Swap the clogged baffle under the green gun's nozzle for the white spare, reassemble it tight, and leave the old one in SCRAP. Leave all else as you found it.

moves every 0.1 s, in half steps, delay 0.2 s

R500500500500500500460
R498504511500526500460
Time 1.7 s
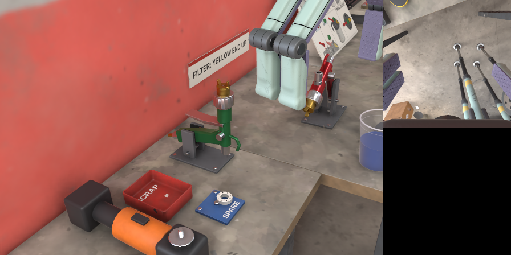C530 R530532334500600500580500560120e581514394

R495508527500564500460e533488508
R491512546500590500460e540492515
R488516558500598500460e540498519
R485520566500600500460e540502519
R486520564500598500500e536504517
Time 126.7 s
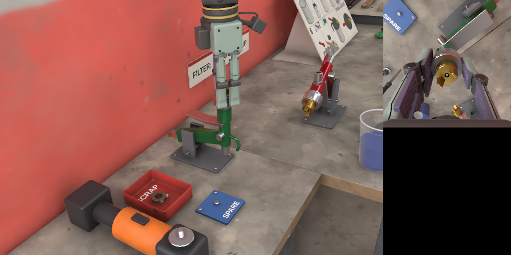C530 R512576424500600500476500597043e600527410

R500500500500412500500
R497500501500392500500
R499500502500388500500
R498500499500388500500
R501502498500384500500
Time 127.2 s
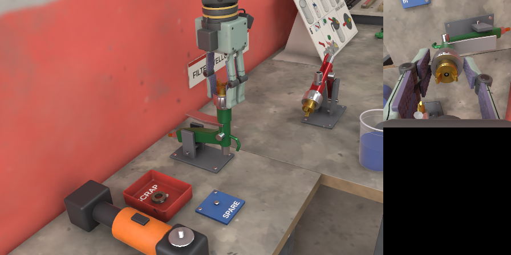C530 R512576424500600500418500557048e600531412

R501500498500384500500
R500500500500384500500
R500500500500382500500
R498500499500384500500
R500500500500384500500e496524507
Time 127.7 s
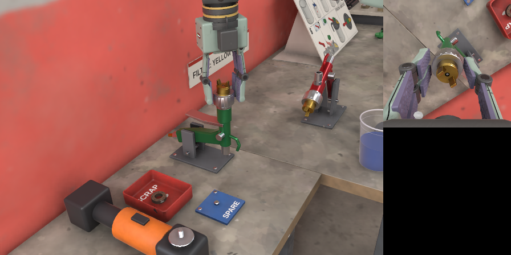C530 R512576424500600500410500457048e599536413

R500500500500384500500
R500502500500386500500
R500500500500384500500e501494498
R502500501500384500500
R502498501500384500500
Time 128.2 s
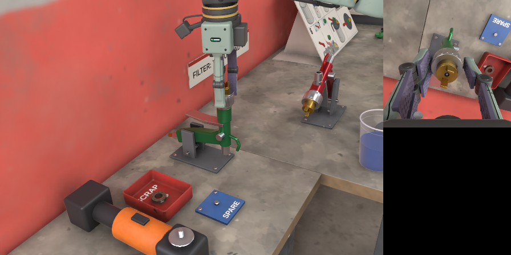C530 R512576424500600500491500400048e598540414

R500500500500384500500
R500502500500386500500e503496499
R500500500500384500500e505486496
R502498501502386501500
R500500500500384500500
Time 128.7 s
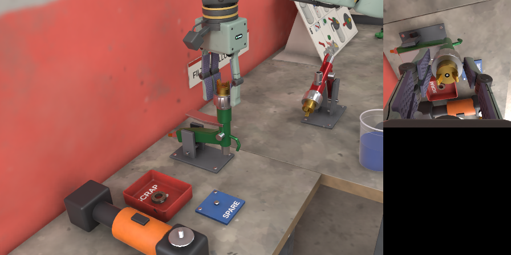C530 R512576424500600500581500442048e598539414

R500500500500394500487e499504502
R500502500500428500500
R500500500500476500500
R500500500500540500500
R500500500500588500500
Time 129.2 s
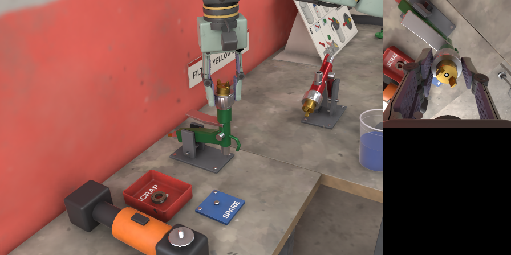C530 R512576424500600500599500511041e598540415

R500500500500612500492
R500500500500616500500
R500500500500616500500
R500502500500616500504
R500502500500614500500
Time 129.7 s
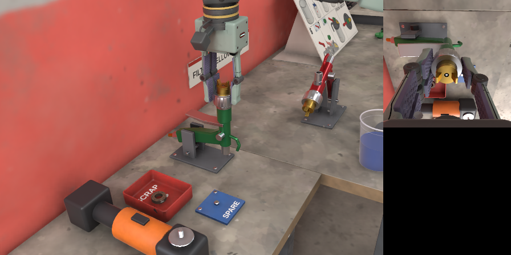C530 R512576424500600500568500427040e599536414

R500502500500616500500
R499502502500614500500
R499502502500616500500e503472488
R499502502500618500500
R499502502500618500500e501498498
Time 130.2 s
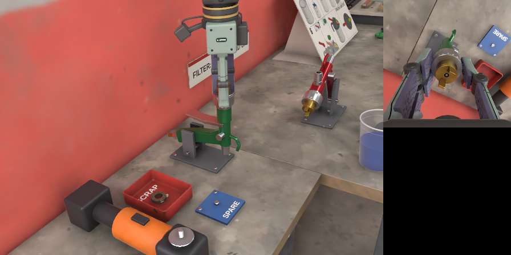C530 R512576424500600500472500404040e600530411

R499502502500614500500
R499502502500614500500e500500500
R499502502500618500500e501506503
R501502503500618500500
R501502503500616500500e500500500
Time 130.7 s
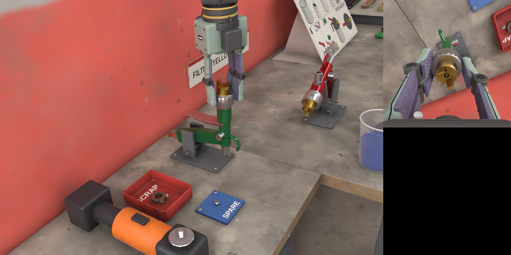C530 R512576424500600500401500488040e600529411

R501502503500616500500e502502501
R501502503500616500500
R502502501500618500500e503504502
R502502501500614500500
R502502501500608500500e504494498
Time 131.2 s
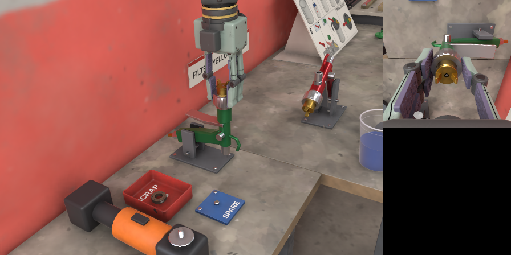C530 R512576424500600500432500573040e600529411

R502500501500568500500
R502500501500526500500
hold
hold
R500500500500498500510
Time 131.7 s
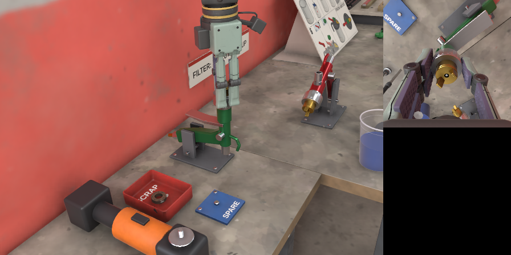C530 R512576424500600500477500597040e600528410

R500500500500490500508
R500500500500454500500
R500500500502414501500
R500502500502390501500
R500500500500384500500
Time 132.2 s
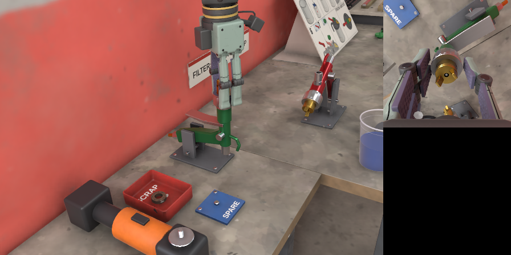C530 R512576424500600500448500585048e600530411

R500500500500384500500
R498500499500384500500
R501500498501384498500
R500500500500386500500
R500500500500386500500
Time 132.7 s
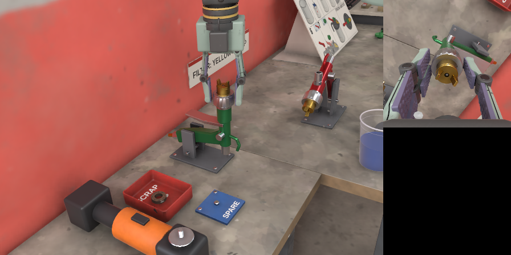C530 R512576424500600500400500497048e599535413

R500500500500384500500
R501500498500386500500
R499500497500382500500
R500502500500384500500
R500500500500384500500e500498500
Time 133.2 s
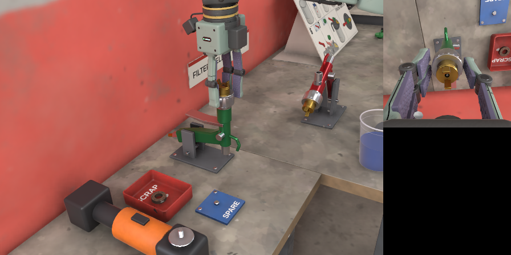C530 R512576424500600500451500413048e598539414

R502500501500386500500
R502500501500384500500
R500500500500386500500e497504501
R499500502500384500500e502490497
R500500500500386500500
